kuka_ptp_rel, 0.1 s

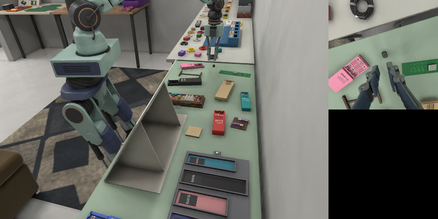R joints -36 64 -7 61 7 56 -50, 572 344 72, -1 -1 -100, 98 -19 0, 21. Torso joints 417. Base. Camera 472 -951 588, -13 82 -56, 99 11 -6

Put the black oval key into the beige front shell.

PTP_REL {A1 0.06, A2 1.18, A3 0.27, A4 -1.75, A5 -0.22, A6 0.41, A7 -0.75}
